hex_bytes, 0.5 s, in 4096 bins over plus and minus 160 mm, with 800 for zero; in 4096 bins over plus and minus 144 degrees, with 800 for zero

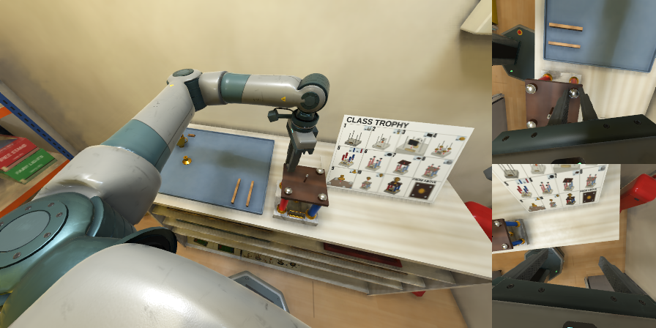R 548 254 166, 0 100 0, 88 0 -47, 128. L 155 441 379, 0 100 0, -4 0 100, 24. Head 28 49. Camera 609, 0 75 66, 100 0 0

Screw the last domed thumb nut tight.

8008008008008008000008017FF8027FB801B46FFF800800
